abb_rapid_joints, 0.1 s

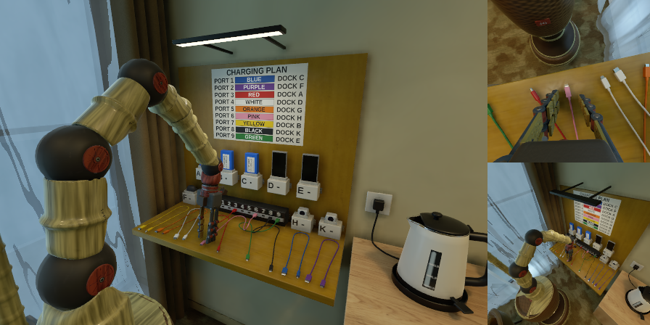R joints -3 9 34 96 3 51 -168, 506 40 31, -18 3 -98, 19 98 0, 43. Torso joints 98. Base. Camera -181 -457 552, 87 42 -26, 43 -90 0
MoveAbsJ [-3.3,8.9,33.5,95.9,3.2,51.5,-168.0], vmax, fine, tool0;
g_MoveTo 42.7;
Set_torso [98.2];
Set_base [0.0,0.0,0.0];

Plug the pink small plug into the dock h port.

MoveAbsJ [-3.3,9.1,34.2,96.2,3.1,49.7,-167.9], vmax, fine, tool0;
g_MoveTo 22.5;
